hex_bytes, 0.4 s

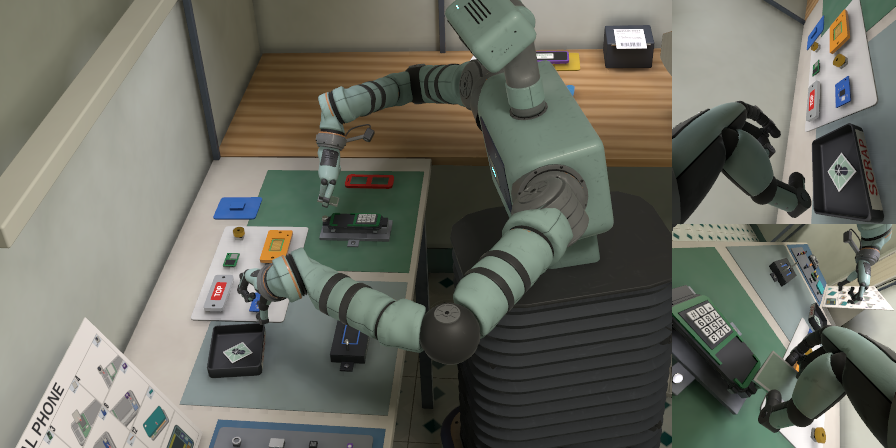R -128 1201 1733, -19 98 -2, -15 -5 -99, 21, tips 13 16 91, 14 61 91, 5 38 54. L -260 1153 1344, -38 93 2, 49 22 -85, 31, tips 13 -10 91, 13 -69 91, 5 -37 62. Base. Camera 2096, -5 59 81, 100 9 0

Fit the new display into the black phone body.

99B8708B58A8A0680DEDE8008008008008008008008008008008008008008008009D4800800800800800800800800800800800800
